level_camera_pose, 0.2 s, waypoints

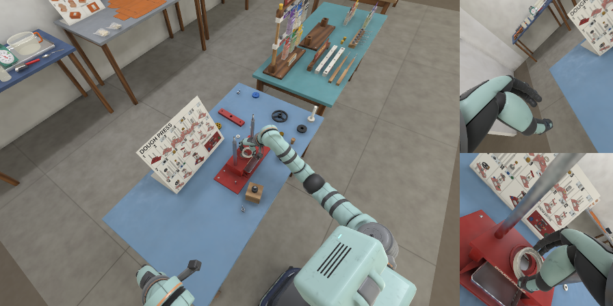R 47 886 593, 0 100 -1, -82 1 57, 51, tips 12 9 104, 18 72 105, 3 73 105. L -213 636 38, 0 100 0, 91 0 -42, 33, tips 12 -17 104, 17 -62 105, 4 -62 105. Base. Camera 1019, -4 83 55, 100 5 0
R512722398500600499418501557051t500500500i500500500m500500500 L447659259500600500591500458033t500500500i500500500m500500500 B500500500

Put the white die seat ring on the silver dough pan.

R507724402500600500418500558036t501522497i499486499m500491499 Lm500499500
